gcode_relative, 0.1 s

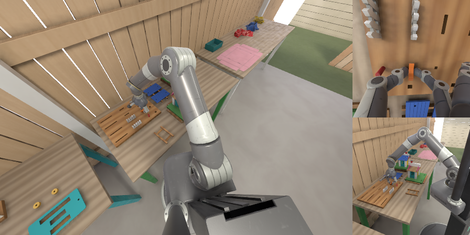R 616 291 46, 8 5 -100, 83 55 10, 10, tips 0 -19 176, 30 122 160, 0 15 179, -30 122 160. Base. Camera 8 142 813, 53 -11 -84, -20 -98 0

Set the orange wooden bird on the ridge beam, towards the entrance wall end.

G91 G1 X0.0 Y0.0 Z0.0 A0.0 B0.0 C0.0 S0.0
M100 (thumb) 0.0 0.7 -0.9
M100 (middle) 0.0 -2.7 -1.8
M100 (ring) 0.0 -1.0 0.8
